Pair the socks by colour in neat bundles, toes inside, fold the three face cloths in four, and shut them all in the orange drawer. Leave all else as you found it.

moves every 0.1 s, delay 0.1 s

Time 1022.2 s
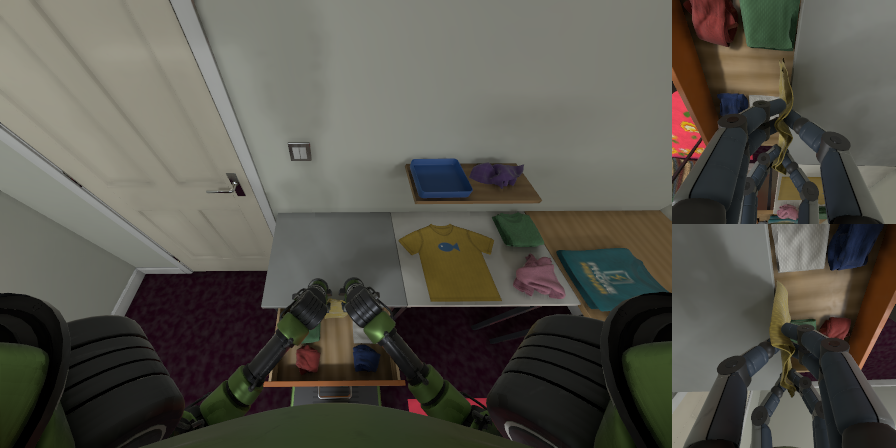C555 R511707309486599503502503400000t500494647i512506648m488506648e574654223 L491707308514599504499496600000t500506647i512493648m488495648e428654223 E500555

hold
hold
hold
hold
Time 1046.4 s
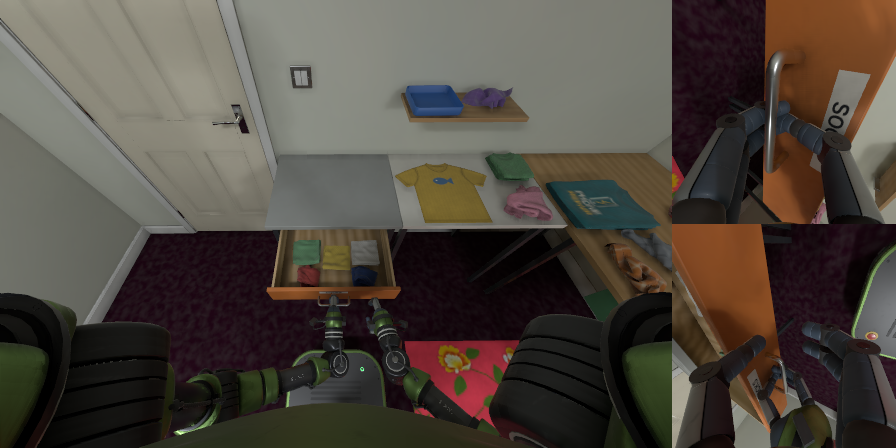C555 R533719304486584552501553415040t500471645i512528646m488528646e594641205 L498729318500558581500419558000t500499640i512498644m488499644e432659242 E500555

L499500501t500494496i500507497m500509496
L499501504t500500499i500502499m500504498
L499501506t500505502i500497501m500499501
L499502509t500508503i500494502m500496502
L499503512
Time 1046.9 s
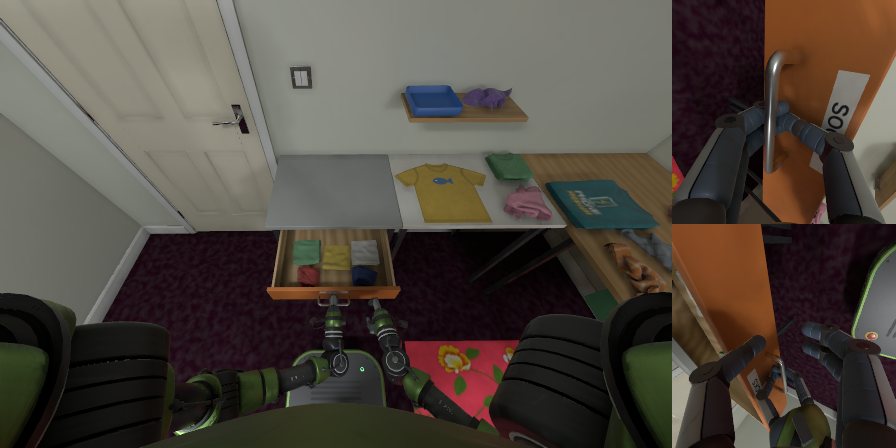C555 R533719304486584553501553415040t500471645i512528646m488528646e594641206 L498729319500558581500419558000t500502641i512496645m488498644e432659243 E500555

L499503515t500505502i500497501m500498501
L499503517t500503502i500501500m500500501
L499502519499499501500
L499502521
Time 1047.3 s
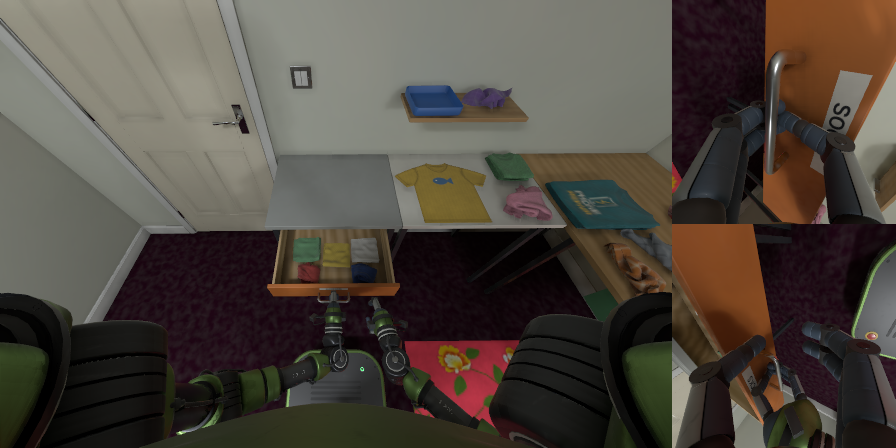C555 R533719304486584553501553415040t500471645i512528646m488528646e594641206 L498729323500558581500419558000t500502641i512493646m488498644e434659243 E500555

L499501523m500500501
L499501525498500500500t500502502
L498502526
L498502528498500500500t500501502i500502499m500501500
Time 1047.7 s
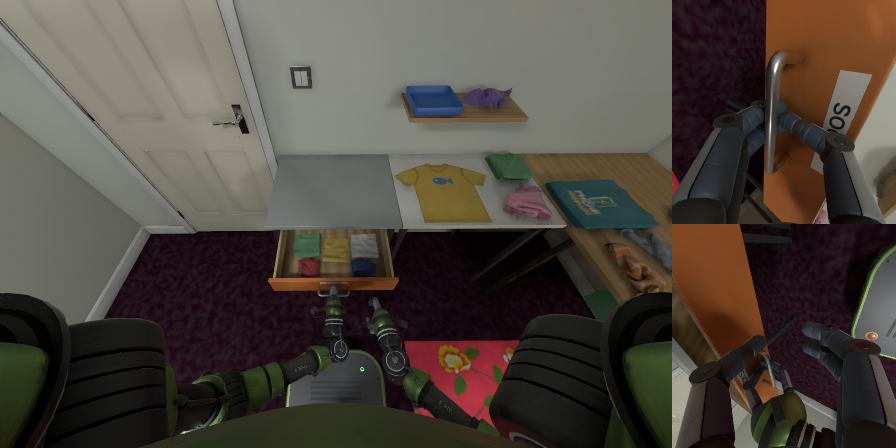C555 R533719304486584553501553415040t500471645i512528646m488528646e594641206 L498729329500559580500420559000t500502641i512493646m488498645e436659242 E500555

L498502529498499500500
L498501530498499500500t500502502
L498501530
L499501530498500500500
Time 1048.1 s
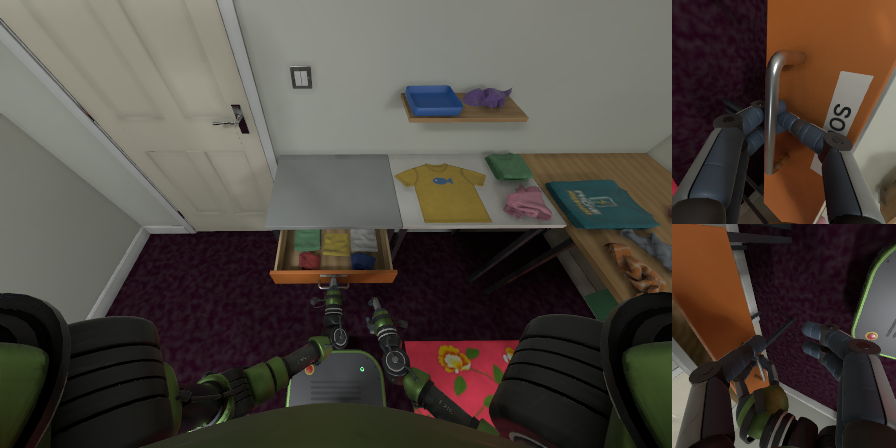C555 R533719304486584553501553415040t500471645i512528646m488528646e594641206 L498729338500561579500421561000t500501641i512493646m488497645e440660243 E500555

L499501530
L498501530
L498501530499499500500
L498501530
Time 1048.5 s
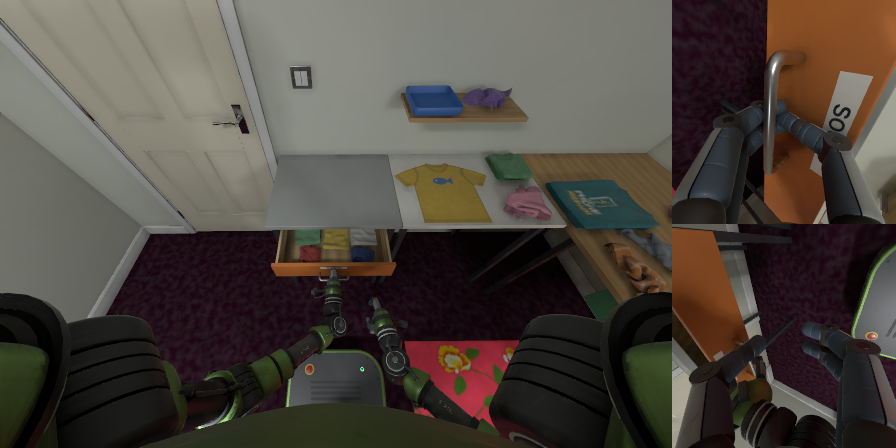C555 R533719304486584553501553415040t500471645i512528646m488528646e594641206 L498729345500562578500422562000t500501641i512493646m488497645e442660245 E500555

L498501530
L498501531
L498501531
L498501531
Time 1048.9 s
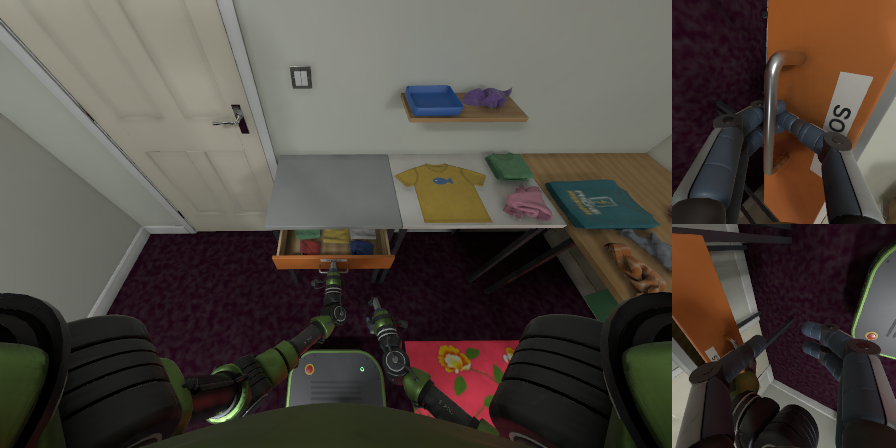C555 R533719304486584553501553415040t500471645i512528646m488528646e594641206 L498729355500563578500422563000t500501641i512493646m488496645e447660250 E500555

L498501530
L498501530
L498501530
L498501530
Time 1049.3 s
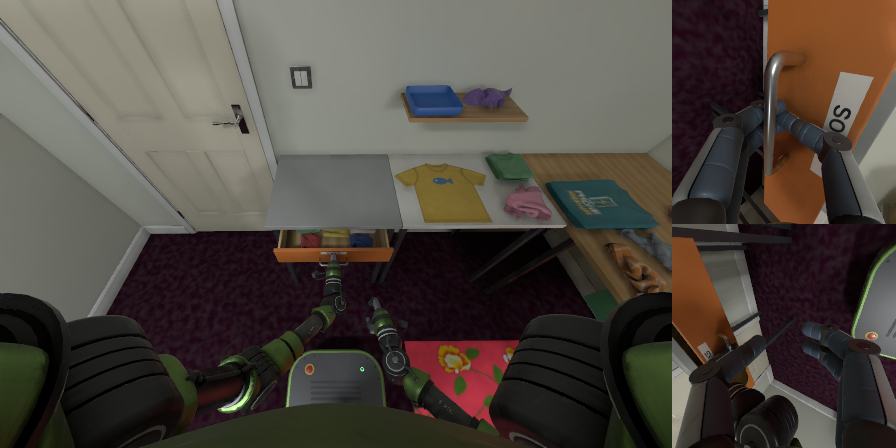C555 R533719304486584553501553415040t500471645i512528646m488528646e594641206 L498729363500563578500422563000t500501641i512493646m488496645e452659255 E500555

L498501530
L498501530
L498501530
L498501529
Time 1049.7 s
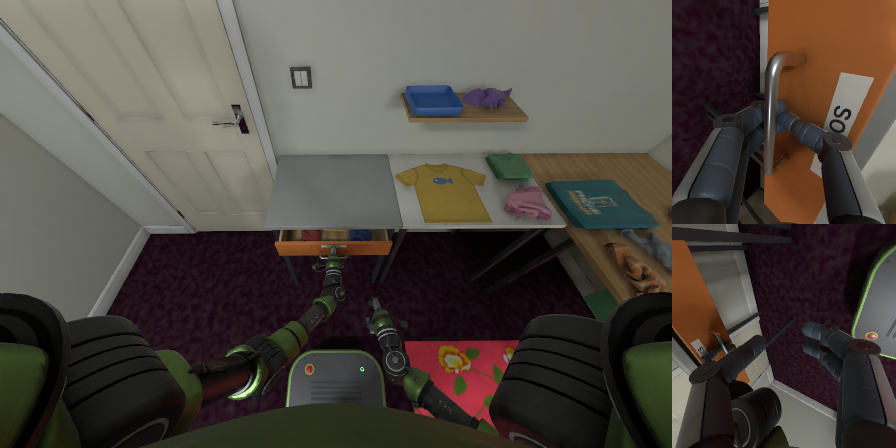C555 R533719304486584553501553415040t500471645i512528646m488528646e594641206 L498729372500563578500422563000t500501641i512493646m488496645e456658262 E500555

L498500526
L498500523
L498500519
L498500516
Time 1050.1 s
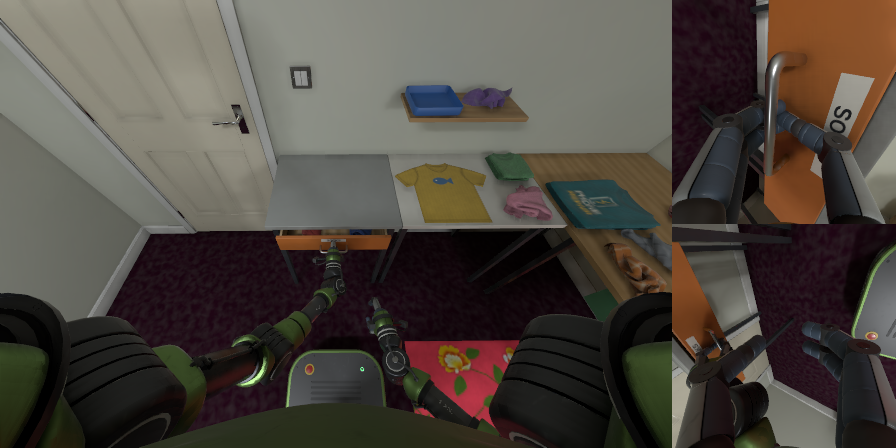C555 R533719304486584553501553415040t500471645i512528646m488528646e594641206 L498729378500563578500422563000t500501641i512493646m488496645e458656267 E500555

L498500513
L499500510
hold
hold
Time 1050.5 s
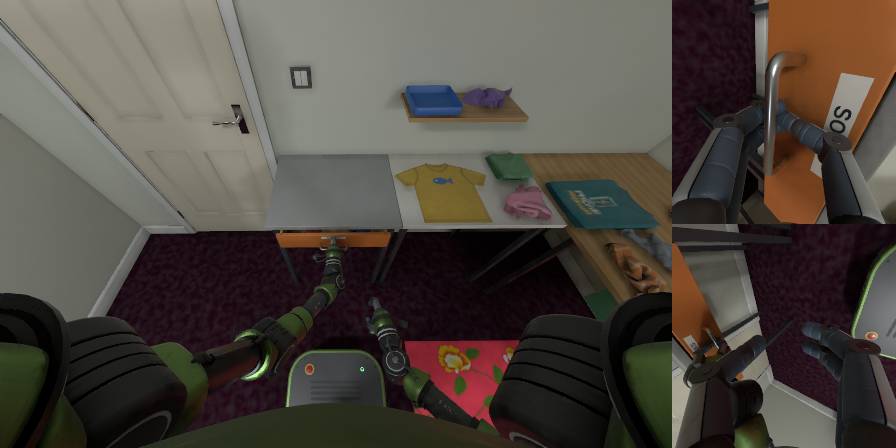C555 R533719304486584552501553415040t500471645i512528646m488528646e594641206 L497729381500563578500422563000t500501641i512493646m488496645e460656269 E500555

L498500504500500500500
hold
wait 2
L499501504
L499501507500499500500
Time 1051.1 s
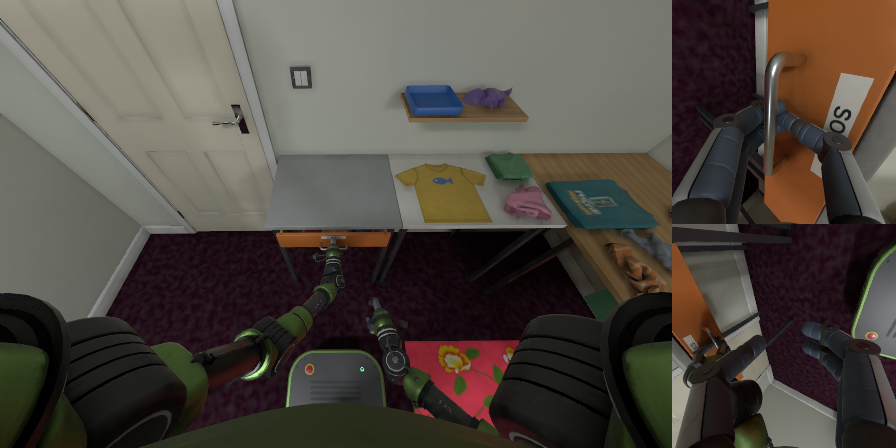C555 R533719304486584553501553415040t500471645i512528646m488528646e594641206 L497729381500563578500422563000t500500641i512493646m488496645e459656269 E500555

L498501509
L498501511499499500500
L498501511
L498501511
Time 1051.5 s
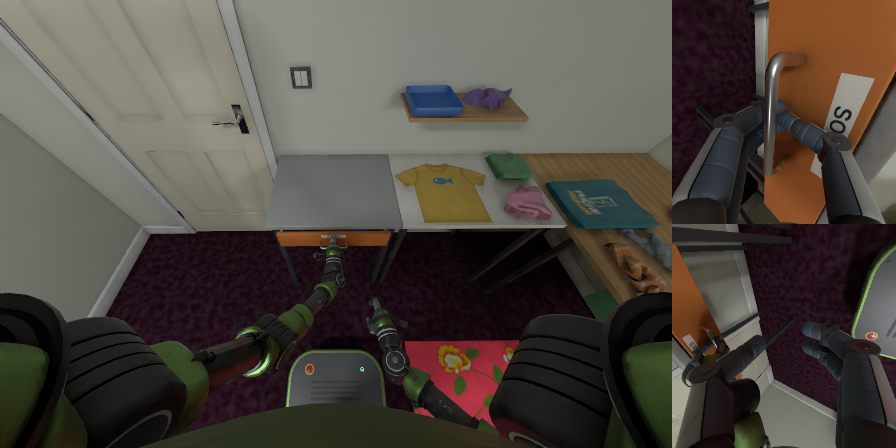C555 R533719304486584553501553415040t500471645i512528646m488528646e594641206 L498729383499563577500423563000t500501641i512493646m488496645e461655272 E500555

L498501511
L498500511
L498500512
L498500512
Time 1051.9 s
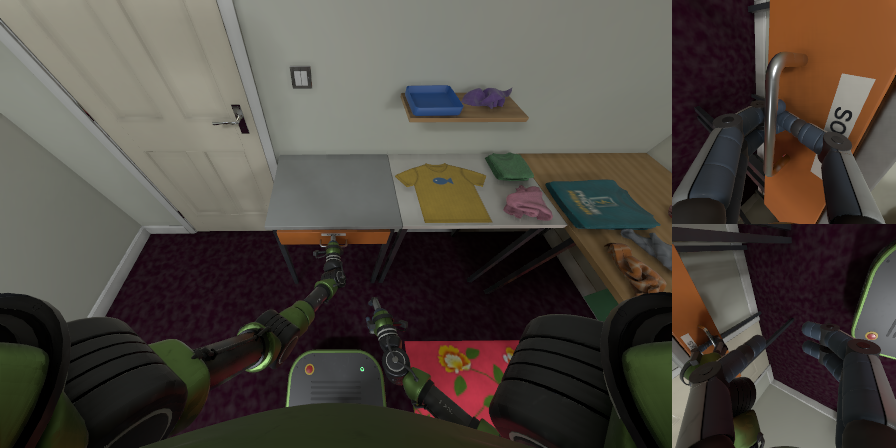C555 R533719304486584553501553415040t500471645i512528646m488528646e594641206 L497729385499564577500423564000t500500641i512493646m488496645e462654274 E500555

L498500511
L498500510
L498500510
L498500510
